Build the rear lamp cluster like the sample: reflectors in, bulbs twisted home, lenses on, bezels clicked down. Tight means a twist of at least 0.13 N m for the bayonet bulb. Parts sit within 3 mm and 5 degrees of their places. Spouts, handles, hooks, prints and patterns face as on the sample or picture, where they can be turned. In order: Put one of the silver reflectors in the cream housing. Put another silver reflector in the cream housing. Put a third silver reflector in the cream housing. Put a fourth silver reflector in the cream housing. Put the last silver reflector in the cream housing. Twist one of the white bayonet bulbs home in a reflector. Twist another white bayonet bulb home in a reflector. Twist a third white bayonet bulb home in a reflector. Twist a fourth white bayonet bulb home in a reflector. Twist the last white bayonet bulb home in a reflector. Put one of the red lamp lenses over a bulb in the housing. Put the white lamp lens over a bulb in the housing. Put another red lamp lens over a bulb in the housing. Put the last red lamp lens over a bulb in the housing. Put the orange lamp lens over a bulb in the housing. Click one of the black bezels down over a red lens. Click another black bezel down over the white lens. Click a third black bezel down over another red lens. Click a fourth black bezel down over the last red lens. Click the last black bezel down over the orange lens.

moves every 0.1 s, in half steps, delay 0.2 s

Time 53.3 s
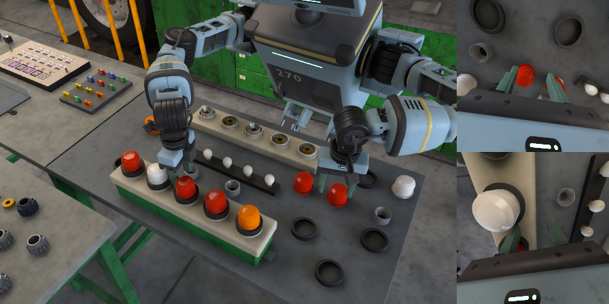C543 R460682418499600501536499593053e458628494 L559685403500600499404500527058e636628406

R499472504 L543494488500506500500
R497456506 L566498481500510500500
R499442510 L583506474500510500500
R501432520500498500505 L589514473500510500500
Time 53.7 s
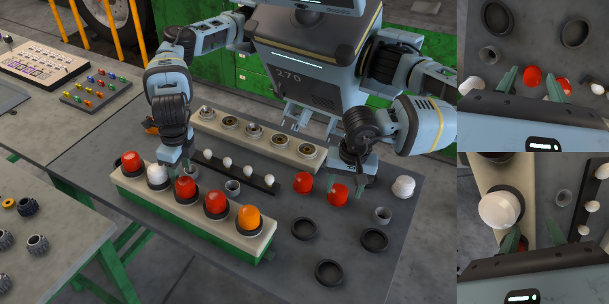C543 R459677419499600501536499593053e458625495 L568684400500600500405500532058e645630409

R506446540502490498500 L587522474500512498500
R509472563502482498500 L578532477500512498500
R511500575500476500500 L554536484500508498500
R511522577500472500500 L525534492500506500500
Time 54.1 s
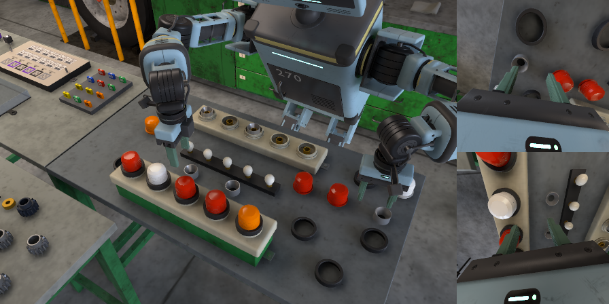C543 R460666427500600502529498596058e452619502 L587689395500600500408500540058e660637418

R508546559500468498500 L506524497500506500500
R505568536500466498500e468526533
R502580516502464500500
R501582506502464500500 L500500500
